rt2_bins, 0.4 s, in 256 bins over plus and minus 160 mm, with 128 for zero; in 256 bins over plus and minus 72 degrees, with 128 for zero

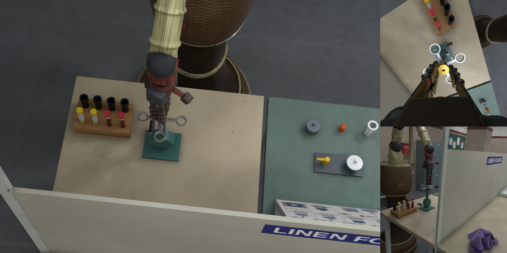R 569 139 250, 0 0 -100, -100 4 0, 28. Camera 1308 532 1908, -40 -16 -90, -45 89 4

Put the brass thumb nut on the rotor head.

0 128 128 127 129 128 48 221
